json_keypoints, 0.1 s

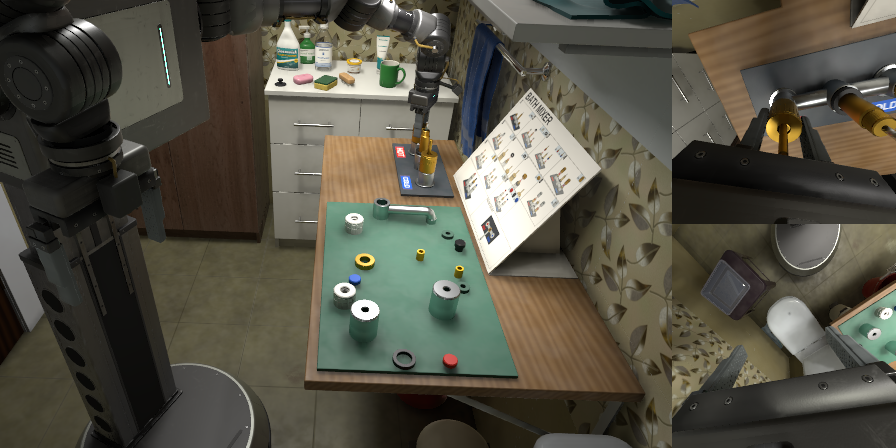R 351 -259 1210, 0 0 -100, 0 100 0, 110. L 390 782 966, 0 0 -100, 0 -100 0, 42. Base. Camera 740 -531 1561, -34 74 -58, 90 44 4
{"right": {"points": [350.7, -259.2, 1330.3, 350.6, -324.2, 1210.3, 350.7, -194.2, 1210.3]}, "left": {"points": [389.8, 781.8, 1086.2, 389.6, 750.9, 966.2, 389.8, 812.8, 966.2]}, "base": [0.0, 0.0, 0.000]}

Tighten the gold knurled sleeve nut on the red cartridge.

{"right": {"points": [350.5, -259.8, 1330.1, 350.3, -324.8, 1210.0, 350.4, -194.8, 1210.1]}, "left": {"points": [389.3, 781.2, 1085.9, 388.5, 744.2, 965.9, 390.0, 818.2, 965.9]}}
